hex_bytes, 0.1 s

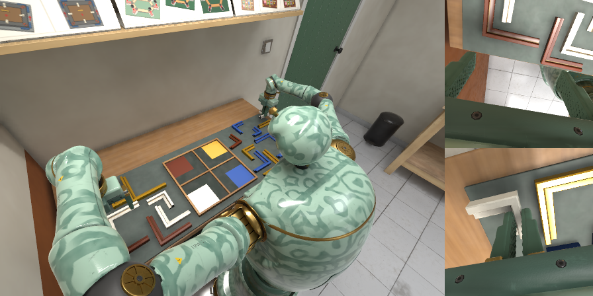R 313 711 1023, -1 100 -1, 60 0 -80, 9. L -275 544 255, 0 100 0, 80 0 60, 102. Base. Camera 773, 5 71 70, 100 -7 0

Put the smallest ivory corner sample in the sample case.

79882D7E28027FF7CAFFF8198187FD8007FE8396FF800800800
